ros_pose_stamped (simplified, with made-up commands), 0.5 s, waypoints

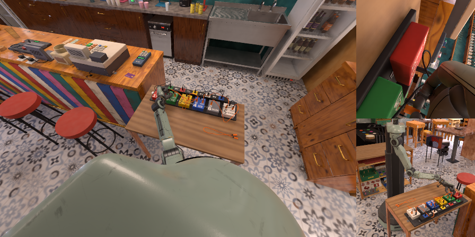R 615 536 79, 93 -12 -34, 13 99 0, 0, tips 22 42 128, 25 67 131, 8 53 76, -13 51 68. Base. Head 38 57. Camera 86 43 772, 44 34 -83, 61 -79 0
pose: {position: {x: 0.6155, y: 0.5355, z: 0.0792}, orientation: {x: 0.053, y: 0.817, z: -0.034, w: 0.574}}
gripper: {position: 0.0000}
thumb: {thumb_x: 0.0218, thumb_y: 0.0424, thumb_z: 0.1279}
index: {index_x: 0.0246, index_y: 0.0667, index_z: 0.1307}
middle: {middle_x: 0.0081, middle_y: 0.0533, middle_z: 0.0763}
ring: {ring_x: -0.0134, ring_y: 0.0510, ring_z: 0.0681}
base: {forward: 0.0000, left: 0.0000, turn_left: 0.000}
head: {pan: 0.655, tilt: 0.988}

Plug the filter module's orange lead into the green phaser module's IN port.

pose: {position: {x: 0.6160, y: 0.5350, z: 0.0768}, orientation: {x: 0.053, y: 0.817, z: -0.035, w: 0.573}}
gripper: {position: 0.0014}
thumb: {thumb_x: 0.0258, thumb_y: 0.0664, thumb_z: 0.1139}
index: {index_x: 0.0296, index_y: 0.0437, index_z: 0.1143}
middle: {middle_x: 0.0081, middle_y: 0.0543, middle_z: 0.0764}
ring: {ring_x: -0.0134, ring_y: 0.0520, ring_z: 0.0682}
head: {pan: 0.653, tilt: 0.988}
